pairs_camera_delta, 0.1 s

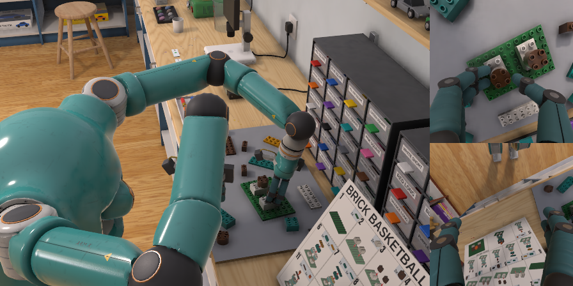R -11 146 985, 1 82 57, 18 -56 81, 126, tips 0 -75 146, 12 74 147, -12 74 147. L 156 133 1392, -20 74 64, 17 -62 77, 34, tips 0 25 144, 12 -25 146, -12 -25 146. Base. Camera 955, -1 -82 -57

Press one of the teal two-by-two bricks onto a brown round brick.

R: position x=+0 y=+0 z=+0 | L: position x=+0 y=+0 z=+0 grip=+7 thumb thumb_x=+0 thumb_y=+3 thumb_z=+1 index index_x=+0 index_y=-4 index_z=+0 middle middle_x=+0 middle_y=-3 middle_z=+1
